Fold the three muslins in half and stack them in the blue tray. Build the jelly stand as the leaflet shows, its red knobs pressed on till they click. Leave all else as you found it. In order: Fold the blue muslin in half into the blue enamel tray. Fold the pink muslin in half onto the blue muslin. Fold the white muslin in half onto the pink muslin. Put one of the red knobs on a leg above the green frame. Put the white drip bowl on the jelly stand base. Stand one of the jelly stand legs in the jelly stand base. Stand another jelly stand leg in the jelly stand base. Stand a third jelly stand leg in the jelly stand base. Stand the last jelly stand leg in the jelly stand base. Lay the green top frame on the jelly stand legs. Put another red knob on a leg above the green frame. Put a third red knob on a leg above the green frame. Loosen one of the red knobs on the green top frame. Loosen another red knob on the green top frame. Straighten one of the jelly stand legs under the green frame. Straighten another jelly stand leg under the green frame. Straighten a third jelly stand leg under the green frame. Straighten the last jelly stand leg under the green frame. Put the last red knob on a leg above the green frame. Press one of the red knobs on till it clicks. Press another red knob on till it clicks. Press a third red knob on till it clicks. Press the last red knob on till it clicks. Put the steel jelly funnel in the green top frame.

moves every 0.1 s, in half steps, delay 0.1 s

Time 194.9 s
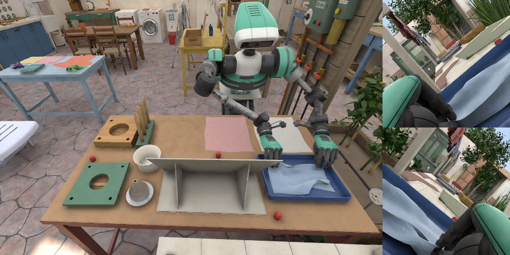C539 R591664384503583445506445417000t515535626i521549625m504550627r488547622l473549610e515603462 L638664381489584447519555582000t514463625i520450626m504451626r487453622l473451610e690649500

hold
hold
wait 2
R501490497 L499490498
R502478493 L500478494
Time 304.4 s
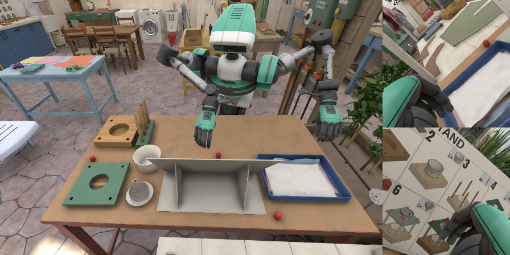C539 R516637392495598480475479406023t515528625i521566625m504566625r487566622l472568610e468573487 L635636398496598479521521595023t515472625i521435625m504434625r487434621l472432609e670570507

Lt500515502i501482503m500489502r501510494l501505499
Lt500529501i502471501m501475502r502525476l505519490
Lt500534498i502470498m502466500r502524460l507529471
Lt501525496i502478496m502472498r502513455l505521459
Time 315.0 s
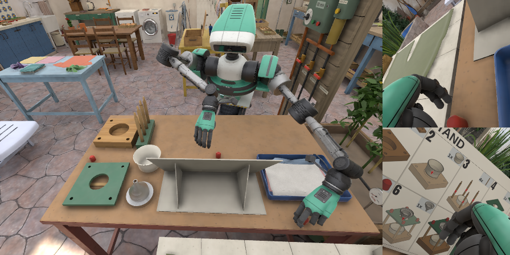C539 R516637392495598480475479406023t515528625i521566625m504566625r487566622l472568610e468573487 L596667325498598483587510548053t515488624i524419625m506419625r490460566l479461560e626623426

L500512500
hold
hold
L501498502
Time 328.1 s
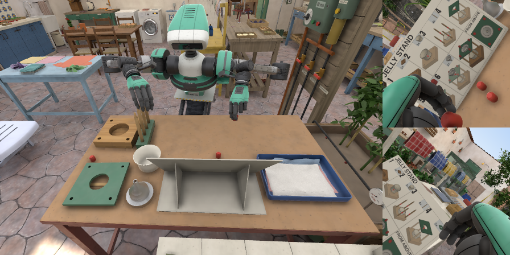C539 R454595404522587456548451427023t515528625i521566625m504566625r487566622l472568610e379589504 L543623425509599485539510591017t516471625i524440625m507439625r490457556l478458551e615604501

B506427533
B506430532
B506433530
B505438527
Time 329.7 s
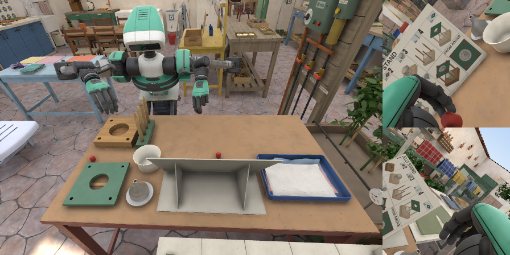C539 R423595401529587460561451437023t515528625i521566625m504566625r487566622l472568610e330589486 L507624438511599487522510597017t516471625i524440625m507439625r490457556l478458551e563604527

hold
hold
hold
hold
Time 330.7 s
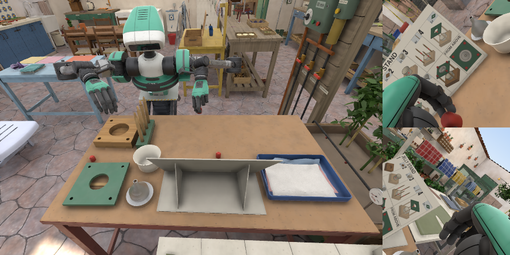C539 R422594400530587460561451438023t515528625i521566625m504566625r487566622l472568610e330589483 L507623437511598487522511597017t516471625i524440625m507439625r490457556l478458551e563604524

B527500500
B521500500
B512500500
hold
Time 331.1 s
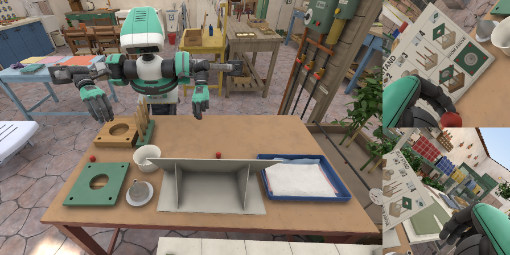C539 R422596388530587461561451437023t515528625i521566625m504566625r487566622l472568610e330589475 L506624426511599488522510597017t515471624i524440626m507439625r490457556l478458551e563604516

hold
hold
hold
hold
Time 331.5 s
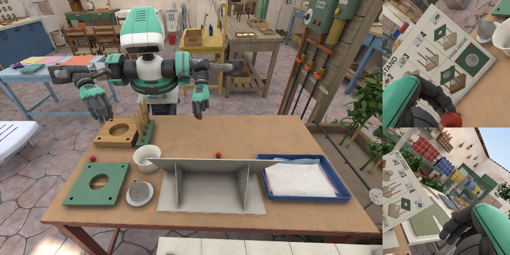C539 R422595389530587460561451438023t515528625i521566625m504566625r487566622l472568610e330589474 L506623427511598487522510597017t515471624i524440626m507439625r490457556l478458551e563604515

hold
hold
hold
hold
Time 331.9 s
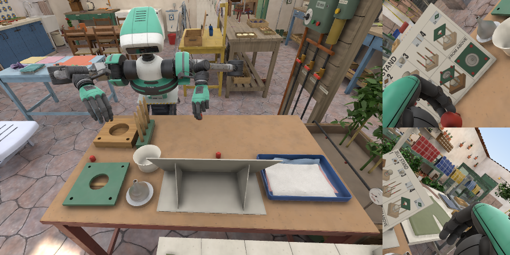C539 R422595389530587460561451437023t515528625i521566625m504566625r487566622l472568610e330589474 L506624426511599487522510597017t515471624i524440626m507439625r490457556l478458551e563604515

hold
Ri500501501
Rt499490502i500514501m500506501r500502500
Rt499468500i500536497m499520501r500515501l499507500
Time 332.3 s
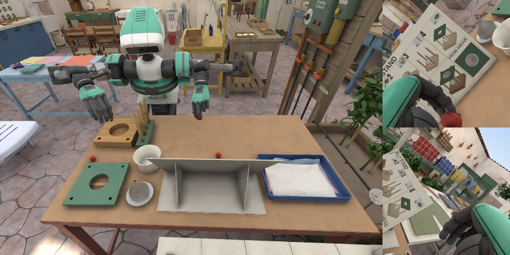C539 R422595389530587460561451437024t515528625i521567626m504566625r487566622l472568610e330589474 L506624426511599487522510597017t515471624i524440626m507439625r490457556l478458551e563604515

Rt499450491i500551488m499545494r500537497l498521498
Rt499451483i500544484m500555483r500553488l496541488 Lt502480494i499509497
Rt498466482i500527485m501539484r501547483l496545479
Rt501484489i500513491l498533478
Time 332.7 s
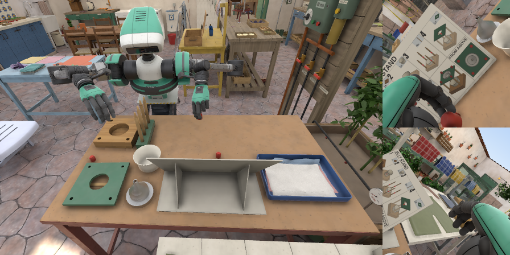C539 R422595389530587460561451437096t514480619i521617616m503610621r487602619l470591607e330589474 L506624426511599487522510597017t515471624i524440626m507439625r490457556l478458551e563604515

Rm500507495r500511492l502515486
Rt502498497l502505494
R501500502i500501499l501503496
R506500504501494502500
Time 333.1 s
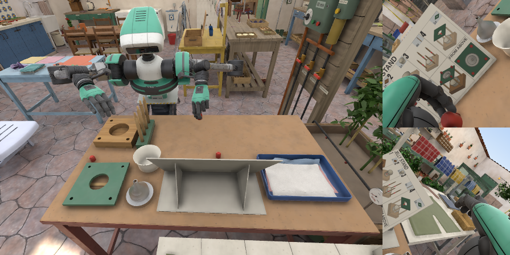C539 R422595389530587460561451437096t515464607i521629607m504630609r487630605l469623586e330589474 L506624426511599487522510597017t516471624i525440625m507439625r490457556l478458551e563604515

R512500508502488506500
R520500512504482509500
R525502516506478510500
R531506518507474512500
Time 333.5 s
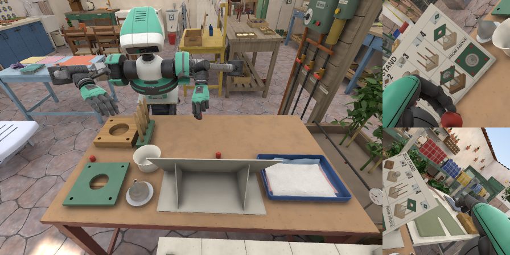C539 R425595391529589464568455442096t515463606i521630607m504630608r487630605l470624584e332589472 L506624426511599487522510597017t516471624i525440625m507439625r490457556l478458551e563604515

R532512518508472514500
R534514517508470516500
R534516517508468516500
R534518515508468514500
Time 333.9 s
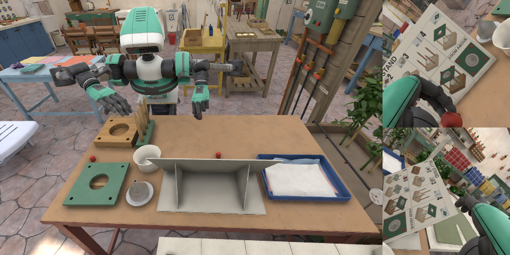C539 R430598394526593473581464453096t515463606i521630607m504630608r487630605l470624584e337590468 L506624426511599487522510597017t516471624i525440625m507439625r490457556l478458551e563604515

R532522511508468514500 Lt503479493i498508497
R531522507508468514500
R529524504508470516500e551496476
R530528501508470516500
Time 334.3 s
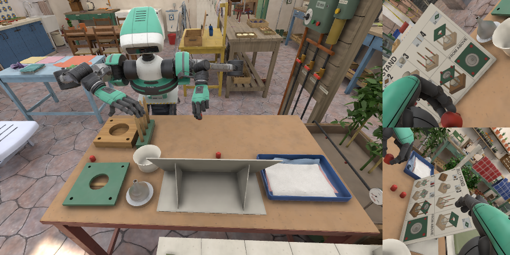C539 R438603397520597485594477474096t515463606i521630607m504630608r487630605l470624584e349591461 L506624426511599487522510597017t517471624i524440625m507439625r490457556l478458551e563604515

R532530499508470514500
R533540498508470514500
R533546496506470515500
R531554497506468517500
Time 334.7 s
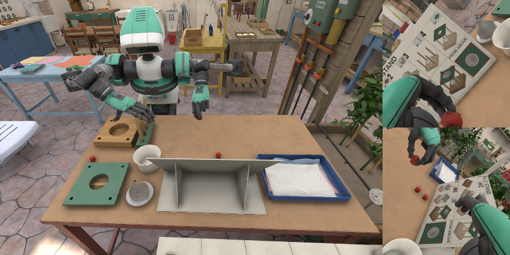C539 R443609397513599492599487490096t515463606i521630607m504630608r487630605l470624584e358591457 L506624426511599487522510597017t517471624i524439625m507439625r490457556l478458551e563604515

R527560498508470516500
R519566499508474514500
R510570498504480511500 Lt501480494i498509497
R502572499502488506500e510526498
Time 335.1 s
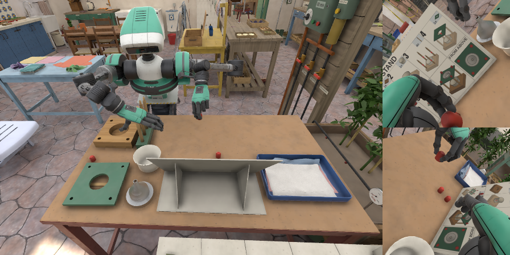C539 R448623396501600500599499513096t515463606i521630607m504630608r487630605l470624584e375596453 L507624426511599487522510597017t517471624i524439625m507439625r490457556l478458551e563604515

R500570500e493526498
R498556501
R501540502
R500518500
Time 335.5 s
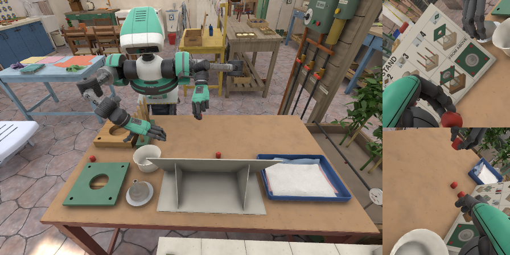C539 R448635396500600500599500516096t515463606i521630607m504630608r487630605l470624584e374600452 L506624426511599487522510597017t517471625i524439625m507439625r490457556l478458551e563604515

R500506500
hold
hold
R496508500
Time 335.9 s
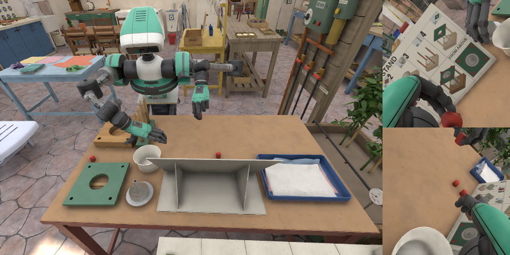C539 R448637396500600500599500516096t515463606i521630607m504630608r487630605l470624584e373601452 L506624426511599487522510597017t517471625i524439625m507439625r490457556l478458551e563604515

R493522498
R492536495
R492546495
R495552498
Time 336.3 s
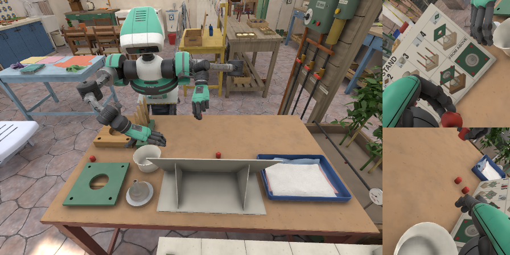C539 R447642395500600500599500516096t515463606i521630607m504630608r487630605l470624584e372603452 L506624426511599487522510597017t517471625i524439625m507439625r490457556l478458551e563604515

R498552501
R501552502
R501552502e496518501 Lt500480493m499510496
R500544500
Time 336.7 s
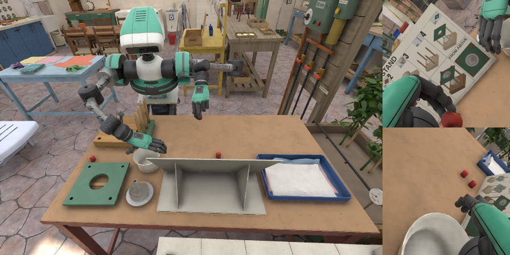C539 R447655395500600500599500516096t515463606i521630607m504630608r487630605l470624584e372610453 L506624426511599487522510597017t516471624i524439625m506439625r490457556l478458551e563604515

R498532501
R498516501
hold
R500504500
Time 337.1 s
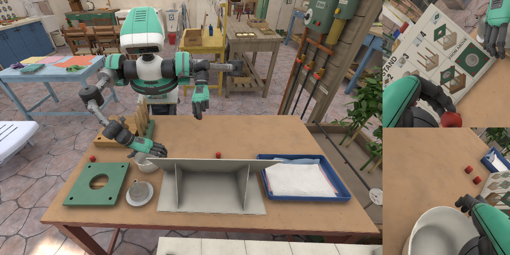C539 R447658395500600500599500516096t515463606i521630607m504630608r487630605l470624584e372611453 L506623426511599487522510597017t516471624i524439625m506438626r490457556l478458551e563604515

hold
Rt500501500
Rt500505505i500495504m500495504r500495504l502495506
hold
Ri500495504m500495504r500496504l502495505
Rt500503503i500496504m500496504r500496504l501495505
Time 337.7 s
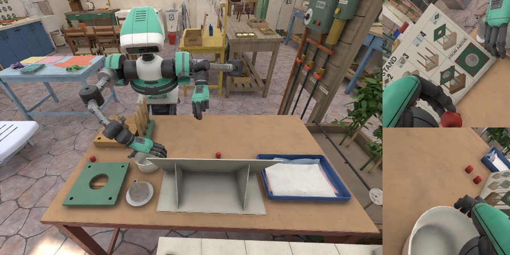C539 R447658395499600500599501516096t515465608i521626610m504626612r487626608l471620590e372611453 L506624426511599487522510597017t516471624i524439625m506438626r490457556l478458551e563604515

Rt500499499i500496504m500496504r500496504l501496504
Rt500499498i500496504m500495504r500495504l500496503
Ri500494504m500495504r500494504l500495504
Ri500493505m500495504r500494504l500495504
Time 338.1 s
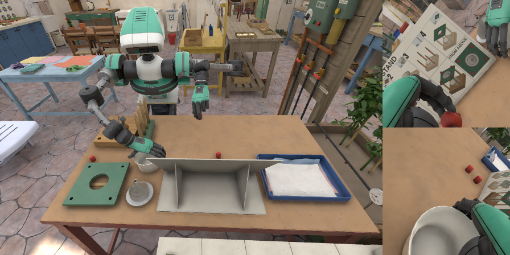C539 R447659395499600500599501516096t515464607i521621615m504620617r487621613l472614595e372611453 L506624426511599487522510597017t516471624i524439625m506438626r490457556l478458551e563604515

Ri500498501m500495504r500495504l500496504
Rm500494503r500495503l500495504
Rm500494504r500494503
Rm500494503r500494503l500494504
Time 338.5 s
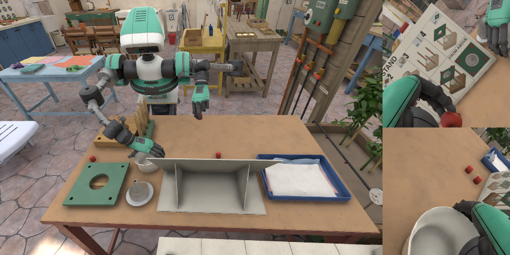C539 R447659395499600500599501516096t515464606i521619616m504613622r488614618l472608600e372611453 L506624426511599487522510597017t516471624i524439625m506438626r490457556l478458551e563604515

Rm500494503r500495503l500494504
Rm500499500r500498502l500497502
Rt500506504i500496502m500498500r500499500l500502498
R498504501t500511508i500492503m500496500r500497501
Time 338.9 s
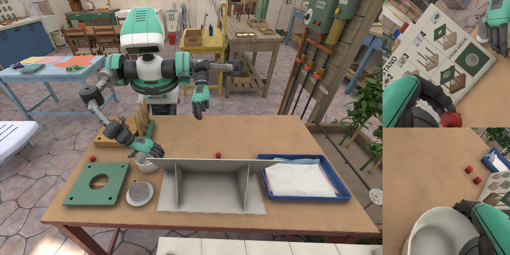C539 R447658395500600500599500516096t515463606i521618617m504609624r487610620l472604603e372611453 L507624426511599487522510597017t516471624i524439625m506438626r490457556l478458551e563604515

Rt500515510i500490504m500494501r500496501
Rt500510506i500495502m500496500r500498501
Rt500502500i500499501m500499501l499502499
Rt497496496m500498501r501497501l500501499
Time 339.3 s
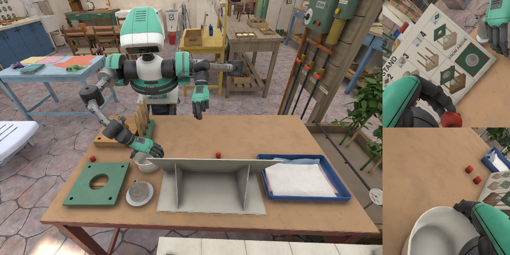C539 R447658395499600500599501516096t516471613i521617617m504609623r487610620l472605602e372611453 L506624426511599487522510597017t516471624i524439625m506438626r490457556l478458551e563604515

Ri500496502m500496501
Rt499503501i500494503m500495501
Rt500504502i500497502m500497501r500499500l500502499
Rt500503502i500498501m500499501
Rt500501501i500499500m500500501l500499500
Rt500499500i500500499m500501499r500501500l500499501
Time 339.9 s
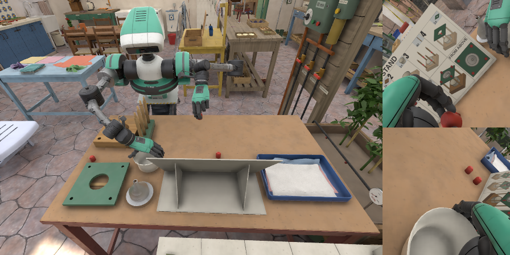C539 R447658395500600500599500516096t514464607i521616618m504608625r487608621l472606601e372611453 L507624426511599487522510597017t516471624i524439625m506438626r490457556l478458551e563604515

Rt500499499i500502498m500501498r500502499l500501500
Rt498499499i500503498m500502498r500503499l500502499
Ri500503498m500503498r500503498l500503498
Rt499500500i500508495m500508496r500507495l500506495
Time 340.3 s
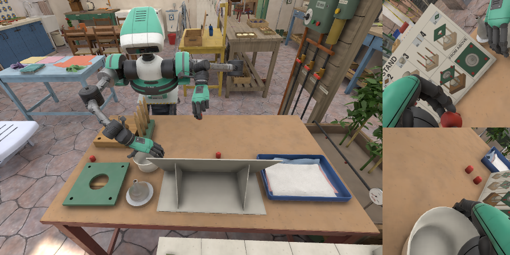C539 R447658395499600500599501516096t513462606i521618616m504610623r487611619l472607601e372611453 L506623426511599487522510597017t516471624i524439625m506438626r490457556l478458551e563604515

Rt500501500i500511492m500515490r500511492l499511491
Rm500514489r501514490l498513488
Ri500505496m500513490
Rt500502501r500509493
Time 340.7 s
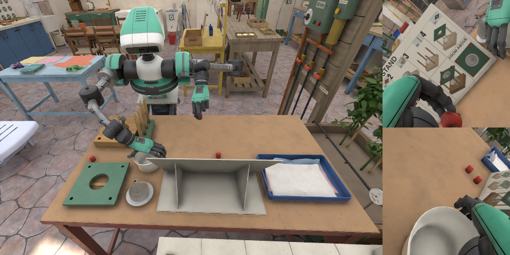C539 R447658395499600500599501516096t514463605i521629608m504624612r488624610l471618592e372611453 L506624426511599487522510597017t516471624i524439625m506438626r490457556l478458551e563604515

Rt501502501l499504495
Rl499504495
Rt501502501
Rl499504496
Rt501502502l499504496
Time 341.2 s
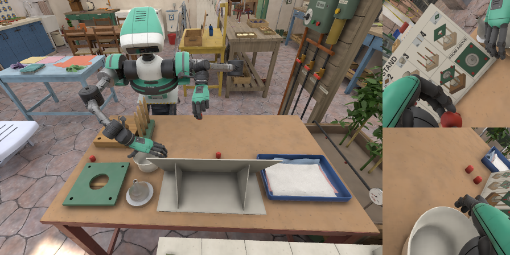C539 R447658395499600500599501516096t514463605i521630608m504630608r488630605l471621588e372611453 L506623426511599487522510597017t516471624i524439625m506438626r490457556l478458551e563604515

Rl499504496
Rt501501502
R500496500t501501501
R500482500t501501501
